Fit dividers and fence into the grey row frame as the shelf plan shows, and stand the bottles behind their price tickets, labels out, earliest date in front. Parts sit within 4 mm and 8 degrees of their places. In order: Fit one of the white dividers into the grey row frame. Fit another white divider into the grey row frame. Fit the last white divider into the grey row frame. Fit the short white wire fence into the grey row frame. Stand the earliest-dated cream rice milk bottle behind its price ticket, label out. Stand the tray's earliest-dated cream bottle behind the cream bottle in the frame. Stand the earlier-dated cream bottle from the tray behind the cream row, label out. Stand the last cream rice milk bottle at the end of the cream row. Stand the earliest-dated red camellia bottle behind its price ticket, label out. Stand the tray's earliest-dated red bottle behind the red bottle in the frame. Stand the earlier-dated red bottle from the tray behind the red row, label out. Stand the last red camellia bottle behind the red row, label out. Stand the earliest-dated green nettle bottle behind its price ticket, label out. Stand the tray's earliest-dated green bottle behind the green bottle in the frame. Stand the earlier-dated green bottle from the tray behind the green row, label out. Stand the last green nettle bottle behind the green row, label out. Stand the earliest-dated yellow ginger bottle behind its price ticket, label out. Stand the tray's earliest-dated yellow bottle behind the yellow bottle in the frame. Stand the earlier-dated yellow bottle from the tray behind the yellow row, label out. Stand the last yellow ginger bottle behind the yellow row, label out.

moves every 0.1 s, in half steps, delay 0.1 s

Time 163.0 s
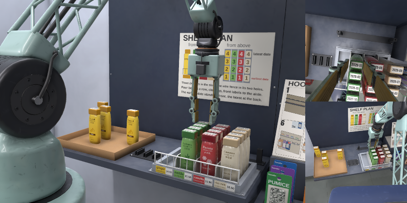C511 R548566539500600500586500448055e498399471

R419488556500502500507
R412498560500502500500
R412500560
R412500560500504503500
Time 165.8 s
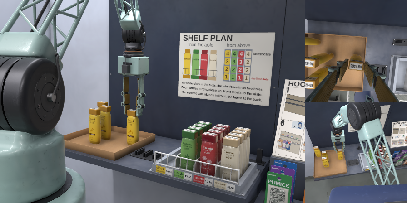C511 R480574586500600500582500442059e462410500

R500500500500500500486
hold
hold
R500500500500500500493
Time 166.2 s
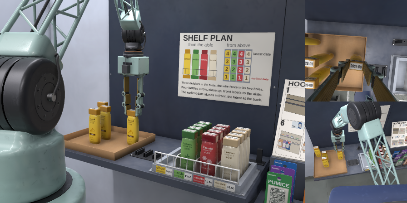C511 R480574586500600500582500442049e462410500

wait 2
R500484500
R500464500
R500432500
R503412497
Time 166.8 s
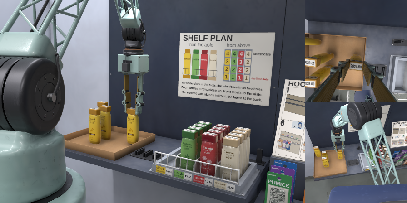C511 R480569586500600500582500442049e461407497

R512408477
R524424457
R539454431498498501500
R550482412498496501500
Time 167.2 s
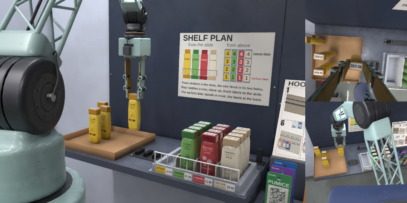C511 R485550578500600501582500443049e462396484

R556498405498496501500
R555498403497496500500
R555498403494496499500
R555498403
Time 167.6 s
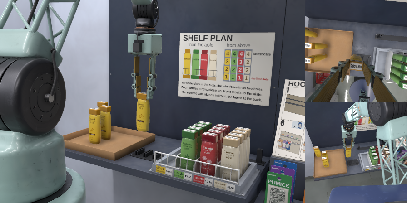C511 R497550557499600502584502446049e468388471

R556500405496496498500
R556500405496496498500
R556500405496496498500
R555500406
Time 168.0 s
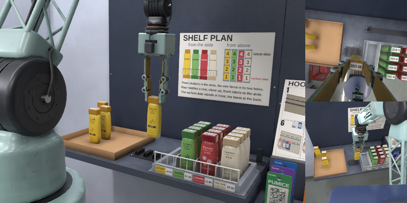C511 R507550538499600502585502448049e473383458

R550498410
R546498421
R534500444
R520500465
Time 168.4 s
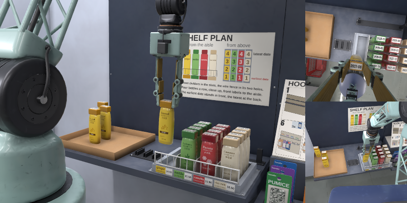C511 R518550518499600502586502448049e476379449

R509500485
hold
R500500503
hold
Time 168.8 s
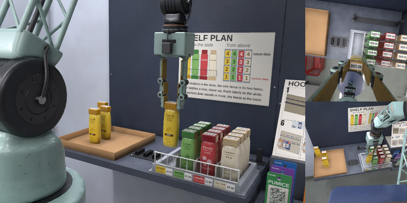C511 R519550517500600500586500448049e477379449

R500502500
R500518500
R502538499
R503564500
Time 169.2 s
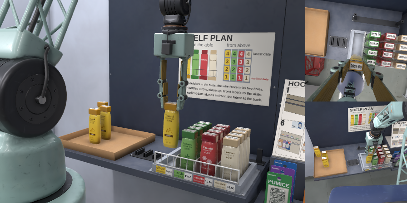C511 R519553517500600500586500448049e478381451

R500578500
R500576503
R500558500
R499536498
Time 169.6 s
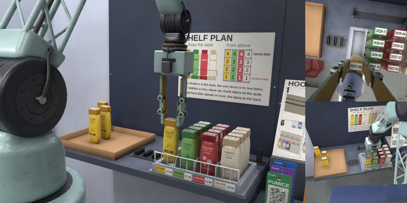C511 R520571517500600500586500448049e485388461

R499522498500500500510
R500508500500500500506
hold
hold
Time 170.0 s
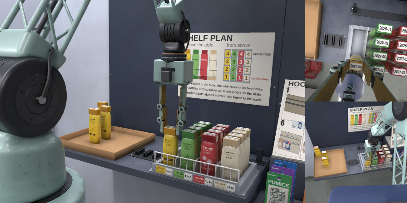C511 R520574517500600500586500448055e486389463

hold
hold
hold
hold
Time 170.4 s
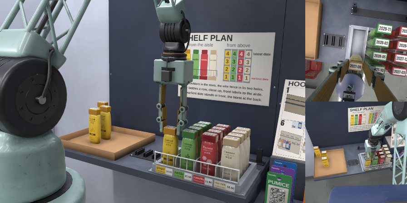C511 R520574517500600500586500448055e486389463

hold
R500484500
R498466504
R481458521
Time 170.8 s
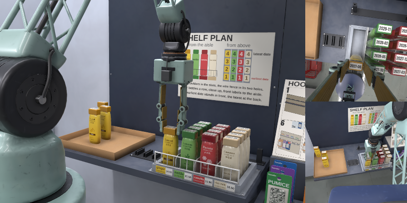C511 R520571517500600500586500448055e484388461

R463464543
R445478566
R436490579500502500507
R429498587
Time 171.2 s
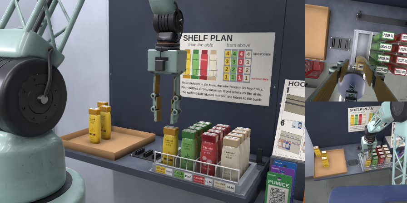C511 R509564530501600500585499448055e476387465

R428502585501502502500
R429502584
R429502587503502503500
R429502584503504503500
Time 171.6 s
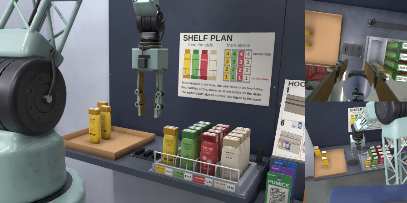C511 R495564546501600499585498447062e468392476

R428502585
R428500585504502502500
R429502587504502502500
R431502586
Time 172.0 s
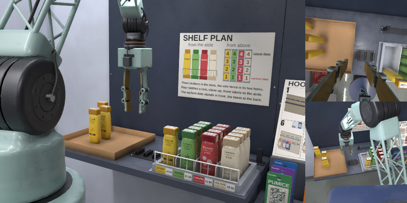C511 R480564565501600498583498445062e459397486

R431502586503502503500
R429502587
R429502587504502502500
R428502585504502502500
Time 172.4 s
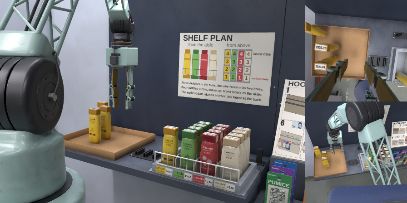C511 R462565586501600498582498443062e451405497

R429502584504502502500
R435504582
R444504570
R460500551
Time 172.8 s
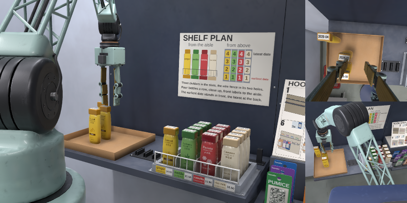C511 R448565603501600498582498442062e443414507

R474500532
R490500516
hold
hold
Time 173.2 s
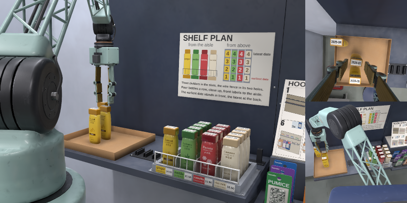C511 R445565607501600499582499443062e441416509

R502500499
R502504499
R502516499
R503530500501502502500
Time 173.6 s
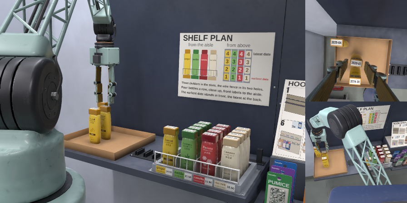C511 R445566607500600500582500443062e442417509

R503538500
R502538499500500500497
R498524501
R498510501
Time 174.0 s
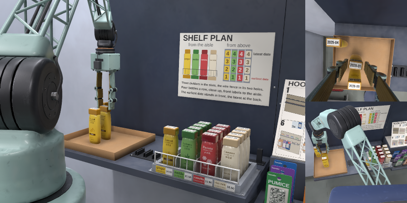C511 R445574607500600500582500442061e442420512

R500502500
R500502500500500500486
hold
hold
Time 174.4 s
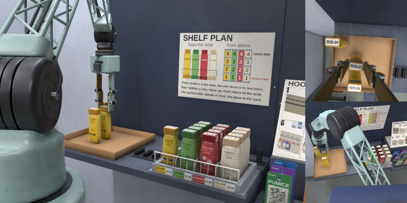C511 R445574607500600500582500442050e442420512

hold
R500500500500500500493
R500500500500500500504
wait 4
R500484500
R500464500
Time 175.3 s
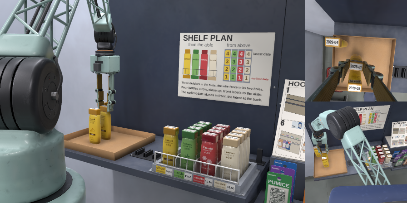C511 R445573607500600500582500442049e442420511

R500432500
R503410497
R514406486
R528420474
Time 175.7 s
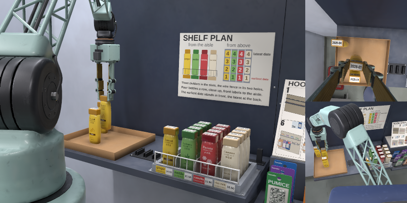C511 R446556606500600500582500442049e442412504

R549448452
R566474435498498501500
R578492428
R580498424497498500500
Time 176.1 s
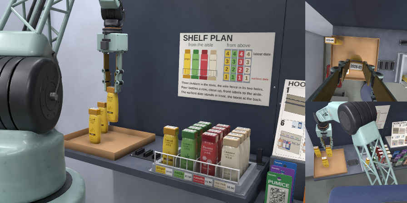C511 R462549591499600501582502443049e450402493

R580500424496496498500
R580500424
R580500424496498498500
R580500424496496498500
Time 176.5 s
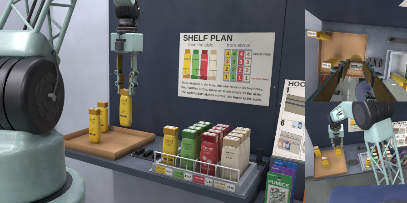C511 R477549577499600501583502445049e458395483

R578500425
R578500425497498497500
R580502424497498497500
R580500424496496498500
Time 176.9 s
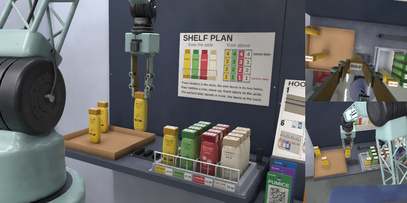C511 R496550558499600501585502447049e466389473

R581500425
R581500425497498497500
R580502424497498497500
R578502425
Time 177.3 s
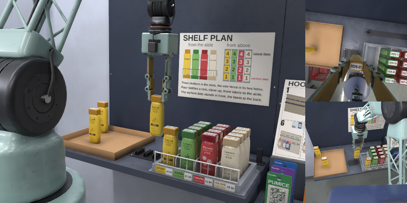C511 R513550541499600501586502448049e474386464

R575500431
R566498438
R547500456
R530500473
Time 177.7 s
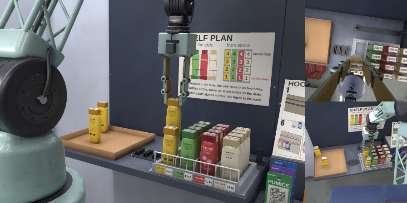C511 R526550530499600501586502448049e481384457

R514500489
hold
hold
hold
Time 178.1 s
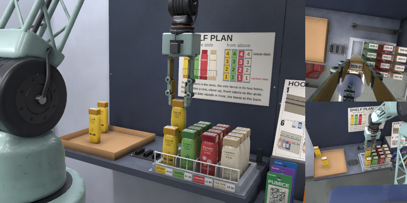C511 R527550529500600500586500448049e481384457

R497518497
R495540494
R495566491
R494578489
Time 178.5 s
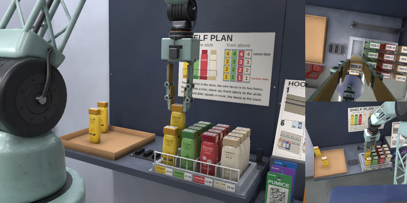C511 R526561527500600500586500448049e484387460

R495576491
R498560494
R497538497
R500522500500500500510
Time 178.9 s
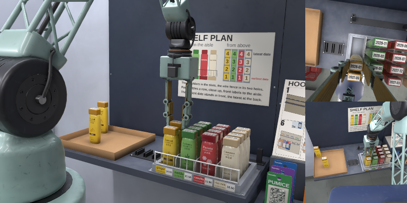C511 R525573526500600500586500448049e488393467

R500508500500500500506
R500502500
hold
hold
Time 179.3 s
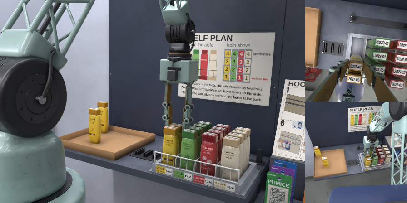C511 R525574526500600500586500448055e489393468

hold
R500484500
R497468503
R482458512
R463460528
